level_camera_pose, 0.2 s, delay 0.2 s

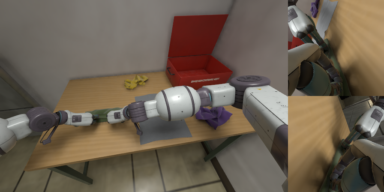R -158 582 395, -10 80 59, -99 -2 -13, 0, tips 21 52 151, 30 69 154, 6 67 153. L -326 583 378, -10 81 58, -99 -4 -11, 0, tips 21 -52 151, 31 -69 154, 6 -68 154. Base. Head -12 45. Camera 1422, 0 71 71, 100 0 0
R460645349490580559401498487000t500500500i500500500m500500500 L419646345490581558401496489000t500500500i500500500m500500500 B500500500 E500500

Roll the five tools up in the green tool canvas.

R461646348491580559401498487000t503523490i499481492m501493496 L418646344490581558401495489000t504478490i498517493m500508496
